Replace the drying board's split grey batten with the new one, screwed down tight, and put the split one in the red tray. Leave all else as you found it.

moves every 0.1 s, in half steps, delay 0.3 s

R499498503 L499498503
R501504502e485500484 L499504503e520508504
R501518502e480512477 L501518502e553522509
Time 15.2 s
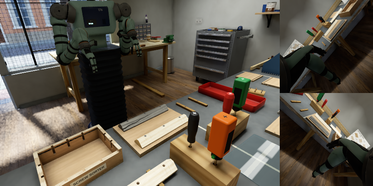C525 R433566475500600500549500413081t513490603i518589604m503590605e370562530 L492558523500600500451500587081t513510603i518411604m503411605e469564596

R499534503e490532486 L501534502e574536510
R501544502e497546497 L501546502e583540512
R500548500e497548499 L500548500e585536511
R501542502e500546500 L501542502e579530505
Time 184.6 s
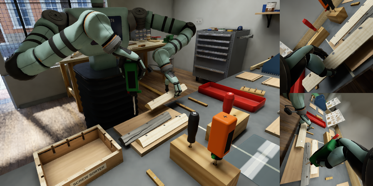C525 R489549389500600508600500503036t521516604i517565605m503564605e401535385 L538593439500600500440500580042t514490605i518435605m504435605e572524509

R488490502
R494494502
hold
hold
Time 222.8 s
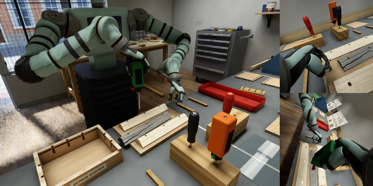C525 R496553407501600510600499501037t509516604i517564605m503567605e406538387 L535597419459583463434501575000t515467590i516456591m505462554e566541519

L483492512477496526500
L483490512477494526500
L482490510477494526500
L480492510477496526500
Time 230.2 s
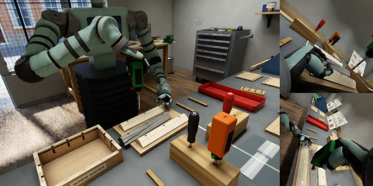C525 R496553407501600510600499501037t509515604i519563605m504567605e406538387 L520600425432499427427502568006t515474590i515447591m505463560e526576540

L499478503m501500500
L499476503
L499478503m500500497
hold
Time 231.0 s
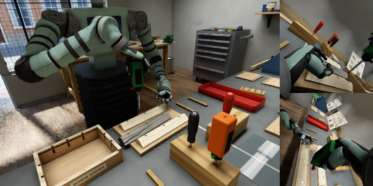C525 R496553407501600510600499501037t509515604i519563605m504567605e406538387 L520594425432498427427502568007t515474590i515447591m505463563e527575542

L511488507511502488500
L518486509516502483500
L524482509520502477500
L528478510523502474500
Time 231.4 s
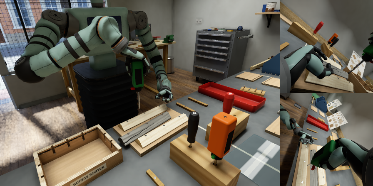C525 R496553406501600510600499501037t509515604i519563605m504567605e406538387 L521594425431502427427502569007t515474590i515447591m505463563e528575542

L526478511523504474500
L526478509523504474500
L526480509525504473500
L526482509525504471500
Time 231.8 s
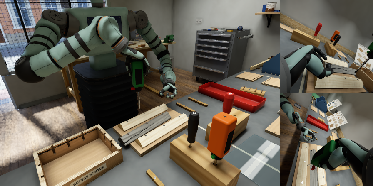C525 R496553407501600510600499501037t509515604i519563605m504567605e406538387 L527591427433526431429504570007t515474590i515447591m505463563e541567545

Rt503524494m500491498 L526484509525504471500
L526486509525502473500
R499496498 L527490506525502473500e552422465
R505496484 L527492506525504473500
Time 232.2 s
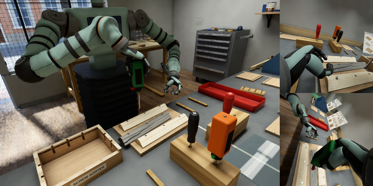C525 R496553407501600510600499501037t509515604i519563605m504567605e406538387 L533589429439551439432505573007t515474590i515447591m505463563e557552543

R514498464500498500500 L527496506525504473500
R521500447 L525498505525504471500
R524500442 L525498505527504471500
R519498454 L525498505527504473500
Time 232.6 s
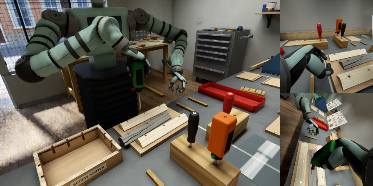C525 R497553402500600510600500502037t510515604i519563605m504567605e407538387 L541588431453575454434505575007t515474590i515447591m505463563e569533535

R511498469 L525498505525502473500
R504496486497498499500 L525500505525502473500
R499494498 L524500503525504473500
R498494501 L524500503525504473500
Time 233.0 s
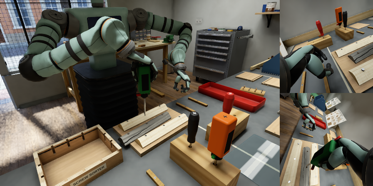C525 R502554392500599510600500503037t510515604i519563605m504567605e410537387 L547589433470591471437504577007t515474590i515447591m505463563e573524528

L522500504523502474500
L520500504520502477500
L518500503517502480500e501488468
L511500503514502485500
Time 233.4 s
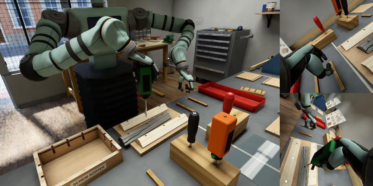C525 R502554391500600509600499504037t510515604i519563605m504567605e411536387 L553590434486598487439502579007t515474590i515447591m505463563e574521523

L507498502510500491500
L503496501505500494500
hold
hold
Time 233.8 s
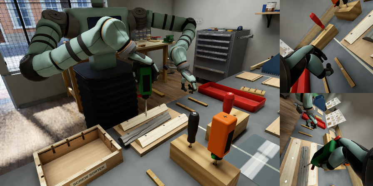C525 R502554391500600509600499503037t510515604i519563605m504567605e411536387 L557591435499600499440500580007t515474590i515447591m505463563e574519517

Li500499501
Lt500503503i499496505m500500503
Lt500512511i498485512m499497517
Lt500526514i499473513m498479536
Lt500529510i501471507m499459537
Lt499524503i504480501m499451525
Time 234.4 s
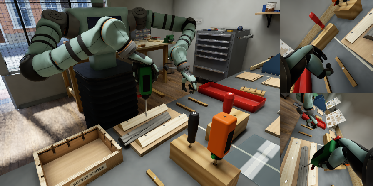C525 R502554391500600509600499503037t510515604i519563605m504567605e411536387 L558591435500600500440500580009t515476592i514445594m505463564e574518516

Lt498513499i502491499
Lt498507499i503496500m500481501
hold
hold
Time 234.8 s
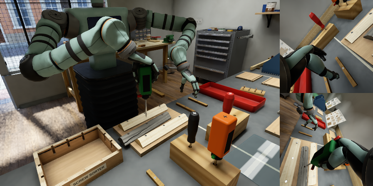C525 R502554391500600509600499503037t510515604i519563605m504567605e411536387 L558591435500600500440500580069t515504605i515415605m503429604e574518516

hold
hold
Rt501524494i498483496m501491498
hold
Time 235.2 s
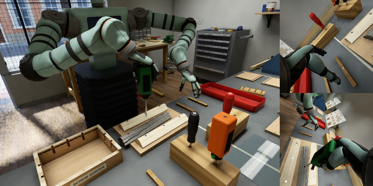C525 R502554391500600509600499503037t510515604i519563605m504567605e411536387 L558591435500600500440500580081t513511603i518413605m503410605e574518516

hold
R498508501
R498522501502502499500
R496524501e500526513
R496520501e499522511
R498510501
hold
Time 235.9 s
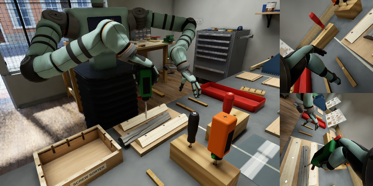C525 R503557391501599510600499503037t510515604i517564605m505567605e410538387 L558591435500600500440500580081t513511603i518413605m503410605e574518516

hold
R497494503
hold
R498500501
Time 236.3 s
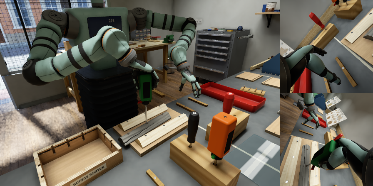C525 R502561391501599510600499503037t510515604i517564605m505567605e410541389 L558591435500600500440500580081t513511603i518413605m503410605e574518516

R500504500
R498506501
R498506501
R499502503
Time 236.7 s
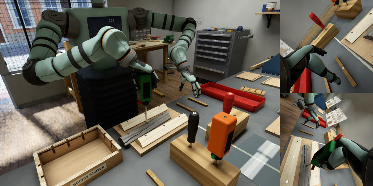C525 R502561391501599510600499503037t510515604i517564605m505567605e410541389 L558591435500600500440500580081t513511603i518413605m503410605e574518516

hold
hold
Rt500524494
L498498501
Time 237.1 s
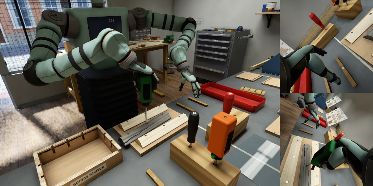C525 R502563391501599510600499503037t510515604i517564605m505566605e410542389 L558591435500600500440500580081t513511603i518413605m503410605e574518516

hold
hold
hold
hold
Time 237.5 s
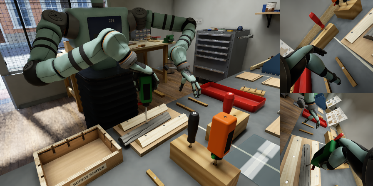C525 R503563391501599510600499503037t509515604i517564605m505567605e410542389 L558591435500600500440500580081t513511603i518413605m503410605e574519516

hold
hold
hold
hold
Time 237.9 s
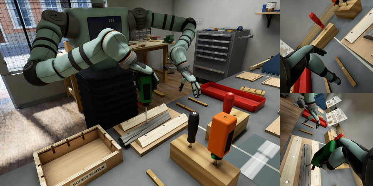C525 R503563391501599510600499503037t509515604i517564605m505567605e410542389 L558591435500600500440500580081t513511603i518413605m503410605e574519516

hold
hold
hold
hold
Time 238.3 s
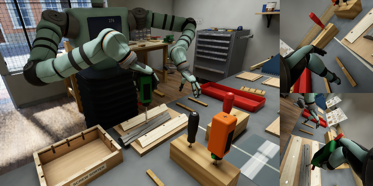C525 R503563391501599510600499503037t509515604i517564605m505567605e410542389 L558591435500600500440500580081t513511603i518413605m503410605e574519516

hold
hold
hold
hold
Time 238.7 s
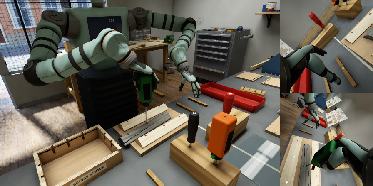C525 R503563391501599510600499503037t509515604i517564605m505567605e410542389 L558591435500600500440500580081t513511603i518413605m503410605e574519516

hold
hold
hold
hold
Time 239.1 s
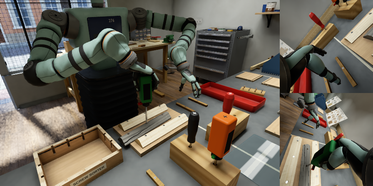C525 R503563391501599510600499503037t509515604i517564605m505567605e410542389 L558591435500600500440500580081t513511603i518413605m503410605e574519516

hold
hold
hold
hold
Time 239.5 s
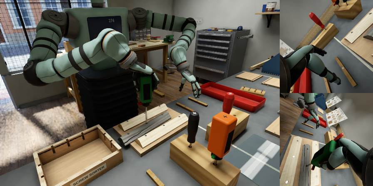C525 R503563391501599510600499503037t509515604i517564605m505567605e410542389 L558591435500600500440500580081t513511603i518413605m503410605e574519516

hold
hold
Rt502524494m499491497
hold
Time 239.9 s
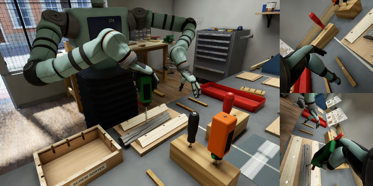C525 R503563391501599510600499503037t509515604i517564605m505567605e410542389 L558591435500600500440500580081t513511603i518413605m503410605e574519516

hold
R498496501
R497494503
hold
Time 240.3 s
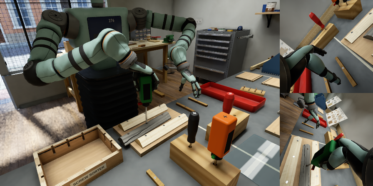C525 R503563391501599510600499503037t509515604i517564605m504567605e410542389 L558591435500600500440500580081t513511603i518413605m503410605e574519516

R497496503
R497498503
hold
R499498503
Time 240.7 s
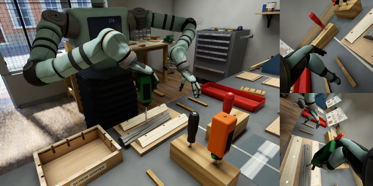C525 R502563391501599510600499503037t509515604i517564605m504567605e410542389 L558591435500600500440500580081t513511603i518413605m503410605e574519516

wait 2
R498494501
R498490501
R499486503
R499486503
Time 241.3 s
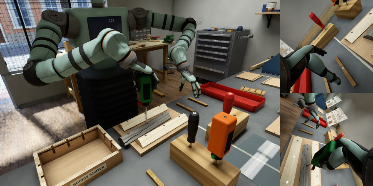C525 R502563392501599510600499503037t509515604i517564605m504567605e410542389 L558591435500600500440500580081t513511603i518413605m503410605e574519516

hold
hold
hold
R497496503
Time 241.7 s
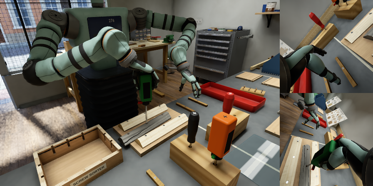C525 R503561392501599510600499503037t509515604i517564605m504567605e410541389 L558591435500600500440500580081t513511603i518413605m503410605e574519516

R497498505
R497500503
R497502503
R499502503
R499502503
